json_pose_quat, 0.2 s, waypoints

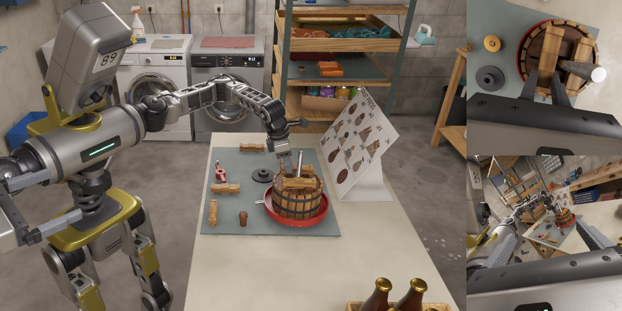R 320 -214 413, 8 99 -7, 96 -10 -25, 110. L 402 469 158, 23 18 -96, 62 -79 0, 25. Base. Camera 915 -430 836, -54 65 -53, 77 64 0
{"right": {"position": [0.320, -0.214, 0.413], "rotation": [0.523, -0.597, -0.423, -0.438], "gripper": 0.110}, "left": {"position": [0.402, 0.469, 0.158], "rotation": [0.048, -0.934, -0.324, -0.141], "gripper": 0.025}, "base": [0.000, 0.000, 0.000]}

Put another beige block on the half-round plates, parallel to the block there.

{"left": {"position": [0.404, 0.469, 0.158], "rotation": [0.048, -0.935, -0.322, -0.139], "gripper": 0.000}}
